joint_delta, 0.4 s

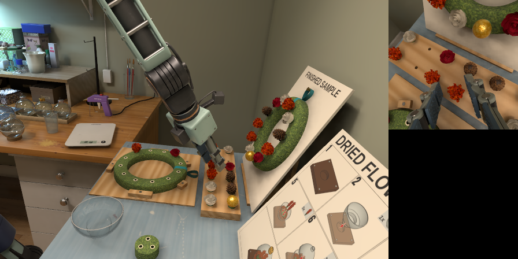R joints 9 44 -4 101 -104 -21 -103, 664 -42 63, 51 22 -83, 39 -92 0, 40. Torso joints 395. Camera 415 -603 410, 30 87 -40, 95 -29 7

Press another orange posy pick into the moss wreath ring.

R525533535497556526426500
